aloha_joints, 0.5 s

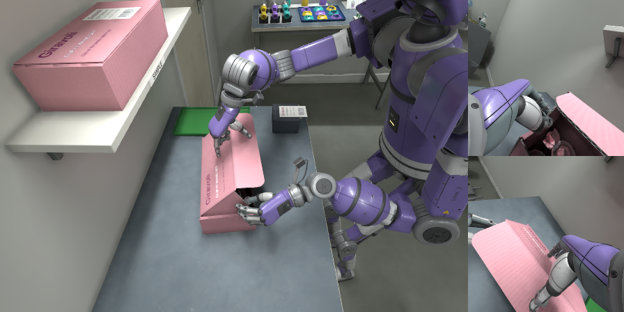R joints 86 13 -54 90 49 -101 38, 519 7 1022, -28 -9 -95, 90 31 -30, 64, tips 15 -7 125, 15 100 125, 6 44 74, -10 40 66. L joints 13 15 -17 120 -38 -46 120, 513 169 940, 83 -41 -39, -48 -87 -12, 0, tips 15 -38 124, 20 -54 125, 3 -51 126, -12 -50 120. Torso joints 470. Base. Camera 523 555 1552, 0 -69 -73, -100 7 -6
[0.222, 0.265, -0.297, 2.095, -0.667, -0.805, 2.093, 0.00, 0.015, -0.038, 0.124, 0.020, -0.054, 0.125, 0.003, -0.051, 0.126, -0.012, -0.050, 0.120, 1.504, 0.235, -0.947, 1.568, 0.859, -1.771, 0.670, 0.66, 0.015, -0.007, 0.125, 0.015, 0.100, 0.125, 0.006, 0.044, 0.074, -0.010, 0.040, 0.066, 0.470, 0.000, 0.000, 0.000]

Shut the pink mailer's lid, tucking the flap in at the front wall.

[0.224, 0.271, -0.301, 2.090, -0.655, -0.804, 2.088, 0.00, 0.011, -0.056, 0.116, 0.020, -0.040, 0.120, 0.004, -0.044, 0.123, -0.012, -0.050, 0.120, 1.385, 0.350, -1.003, 1.817, 0.686, -1.606, 0.773, 0.60, 0.015, -0.003, 0.124, 0.015, 0.096, 0.125, 0.006, 0.044, 0.075, -0.010, 0.040, 0.066, 0.470, 0.000, 0.000, 0.000]
